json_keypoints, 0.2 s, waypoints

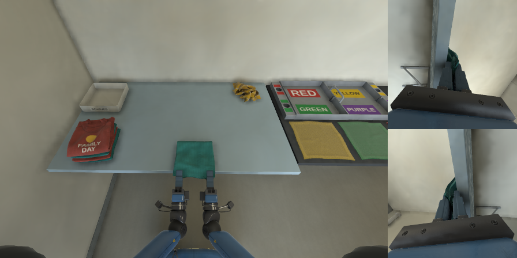R 470 -71 29, 97 0 26, 26 -1 -97, 11. L 472 66 31, 96 0 26, -26 0 96, 10. Base. Head 0 50. Camera 108 0 778, 64 0 -77, 0 -100 0
{"right": {"points": [354.4, -71.5, -2.3, 466.3, -71.3, 43.8, 474.3, -71.5, 13.9]}, "left": {"points": [356.0, 65.6, -0.4, 467.9, 65.8, 45.5, 475.7, 65.8, 16.8]}, "base": [0.0, 0.0, 0.000], "head": [0.000, 0.871]}

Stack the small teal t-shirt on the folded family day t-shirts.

{"right": {"points": [361.5, -71.4, 41.4, 478.7, -71.4, 69.5, 481.8, -71.5, 48.2]}, "left": {"points": [363.1, 65.6, 43.4, 479.9, 65.8, 73.8, 483.7, 65.8, 48.5]}, "base": [0.5, -0.1, 0.000], "head": [0.000, 0.873]}
